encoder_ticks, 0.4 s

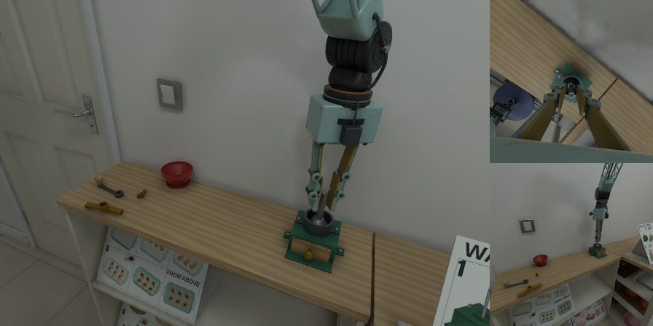R joints 25 39 97 0 44 -53, 756 -337 1004, 0 0 -100, 48 -88 0, 30. Torso joints 144. Camera 176 -356 1395, 82 31 -49, 38 -92 5
2331,2489,3156,2048,2547,1441,30,144

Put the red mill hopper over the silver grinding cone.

2331,2482,3153,2048,2557,1441,98,144
